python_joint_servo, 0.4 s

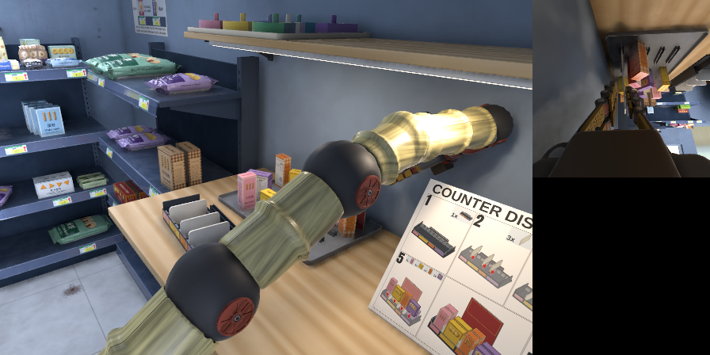R joints 8 54 -1 40 49 88 86, 857 98 193, 10 74 -66, -99 12 -1, 17. Torso joints 38. Base. Camera 10 -331 565, 63 67 -39, 73 -68 2
arm.servo_j([0.136, 0.949, -0.024, 0.695, 0.850, 1.539, 1.506])
arm.gripper.move(0.017)
torso.move(0.038)
base.move(0.000, 0.000, 0.000)

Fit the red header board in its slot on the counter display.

arm.servo_j([0.100, 0.917, 0.016, 0.762, 0.855, 1.465, 1.474])
